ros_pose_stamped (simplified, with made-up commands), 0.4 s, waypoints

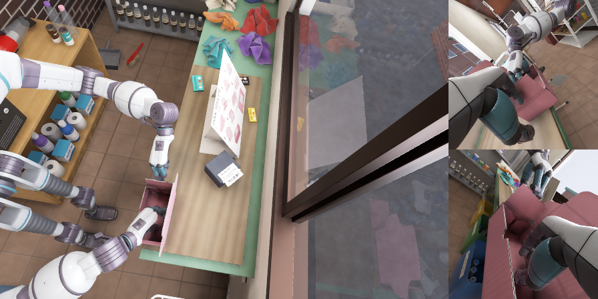R 552 -19 863, 30 19 -93, 36 89 29, 30, tips 21 33 153, 30 83 155, 6 84 155. L 539 166 929, 20 -29 -94, -1 96 -30, 32, tips 22 -22 153, 22 -94 155, 9 -54 93. Base. Camera 734 -185 1949, 3 44 -90, 98 14 11
right_pose: {position: {x: 0.5522, y: -0.0191, z: 0.8632}, orientation: {x: 0.204, y: 0.962, z: 0.125, w: 0.131}}
right_gripper: {position: 0.0303}
right_thumb: {thumb_x: 0.0207, thumb_y: 0.0329, thumb_z: 0.1529}
right_index: {index_x: 0.0296, index_y: 0.0834, index_z: 0.1546}
right_middle: {middle_x: 0.0062, middle_y: 0.0839, middle_z: 0.1548}
left_pose: {position: {x: 0.5386, y: 0.1662, z: 0.9285}, orientation: {x: -0.018, y: 0.984, z: -0.149, w: 0.100}}
left_gripper: {position: 0.0318}
left_thumb: {thumb_x: 0.0217, thumb_y: -0.0219, thumb_z: 0.1530}
left_index: {index_x: 0.0215, index_y: -0.0940, index_z: 0.1545}
left_middle: {middle_x: 0.0087, middle_y: -0.0542, middle_z: 0.0927}
base: {forward: 0.0000, left: 0.0000, turn_left: 0.000}

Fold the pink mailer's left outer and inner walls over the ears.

right_pose: {position: {x: 0.5534, y: -0.0185, z: 0.8486}, orientation: {x: 0.204, y: 0.961, z: 0.132, w: 0.129}}
right_gripper: {position: 0.0428}
right_thumb: {thumb_x: 0.0257, thumb_y: 0.0210, thumb_z: 0.1549}
right_index: {index_x: 0.0296, index_y: 0.0836, index_z: 0.1547}
right_middle: {middle_x: 0.0062, middle_y: 0.0835, middle_z: 0.1541}
left_pose: {position: {x: 0.5388, y: 0.1242, z: 0.9219}, orientation: {x: 0.002, y: 0.958, z: -0.261, w: 0.119}}
left_gripper: {position: 0.0322}
left_thumb: {thumb_x: 0.0213, thumb_y: -0.0211, thumb_z: 0.1534}
left_index: {index_x: 0.0214, index_y: -0.0943, index_z: 0.1545}
left_middle: {middle_x: 0.0087, middle_y: -0.0543, middle_z: 0.0931}
